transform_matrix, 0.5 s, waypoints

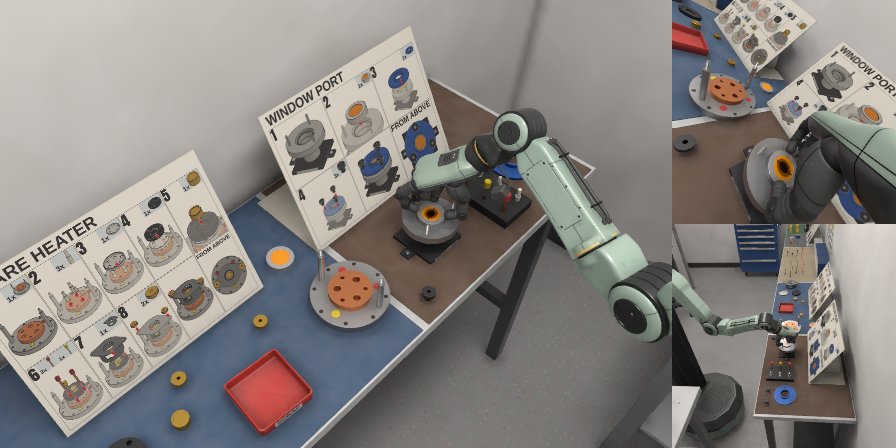R 700 92 952, 0 0 -100, 74 68 0, 30, tips 22 22 131, 22 89 131, 8 53 81, -13 49 73. Camera 90 686 1899, 55 -34 -76, -53 -85 0
matrix: -0.677 0.736 -0.002 0.700 0.736 0.677 0.000 0.092 0.002 -0.001 -1.000 0.952; gripper: 0.030; thumb: 0.022 0.022 0.131; index: 0.022 0.089 0.131; middle: 0.008 0.053 0.081; ring: -0.013 0.049 0.073

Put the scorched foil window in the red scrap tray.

matrix: -0.681 0.732 -0.001 0.699 0.732 0.681 0.000 0.095 0.001 -0.001 -1.000 0.988; gripper: 0.015; thumb: 0.021 0.028 0.129; index: 0.022 0.085 0.130; middle: 0.008 0.053 0.079; ring: -0.013 0.051 0.070
